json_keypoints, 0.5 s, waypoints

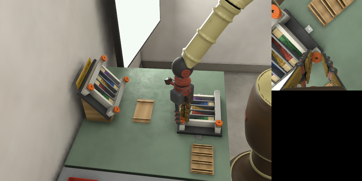R 502 182 79, 0 0 -100, 62 79 0, 27. Base. Camera 451 1081 1022, 20 -73 -65, -98 -19 -8
{"arm": {"points": [501.8, 182.7, 199.1, 487.1, 163.7, 79.2, 516.2, 200.8, 79.0]}, "base": [0.0, 0.0, 0.000]}

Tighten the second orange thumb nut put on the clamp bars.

{"arm": {"points": [501.6, 182.5, 199.4, 481.0, 186.7, 79.4, 522.1, 178.0, 79.4]}}
